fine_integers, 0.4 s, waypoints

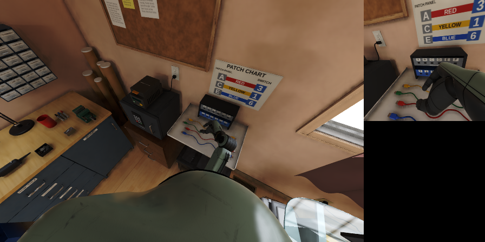R 592 84 130, 11 66 -75, 99 -17 0, 16, tips 20 32 149, 20 80 150, 8 53 90, -14 48 80. Head 24 52. Camera 100 30 828, 56 25 -79, 41 -91 0
59209,8355,12973,-19636,-16558,-7483,1553,1963,3160,14918,2021,7991,15020,804,5256,8994,-1352,4824,7974,4193,9157

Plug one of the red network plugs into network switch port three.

57572,18471,13024,-17764,-18106,-6779,1592,1979,3140,14921,2025,8062,15036,797,5247,9022,-1358,4825,8025,4194,9157
